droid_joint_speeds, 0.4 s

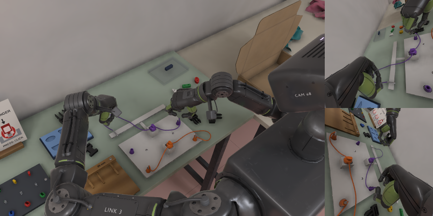R joints 28 31 -37 123 33 -82 8, 440 -100 56, 12 -7 -99, 74 67 4, 6, tips 17 32 107, 18 62 108, 6 43 74, -10 40 66, -21 39 59. L joints 60 34 -61 79 84 -60 -22, 562 105 58, -6 -11 -99, -55 83 -6, 0, tips 17 -39 106, 19 -51 107, 7 -44 68, -10 -41 60, -22 -40 55. Torso joints 393. Base. Camera -49 461 901, 48 -47 -74, -63 -77 8

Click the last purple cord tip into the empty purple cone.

[0.00, 0.00, 0.00, 0.00, 0.00, 0.00, 0.00, 0.94, 0.000, 0.000, 0.000, 0.000, 0.000, 0.000, 0.000, 0.000, 0.000, 0.000, 0.000, 0.000, 0.000, 0.000, 0.000, 0.03, -0.03, -0.01, -0.08, 0.00, -0.04, -0.28, 1.00, 0.000, 0.000, 0.000, 0.000, 0.000, 0.000, 0.000, 0.000, 0.000, 0.000, 0.000, 0.000, 0.000, 0.000, 0.000, 0.000, 0.000, 0.000, 0.000]
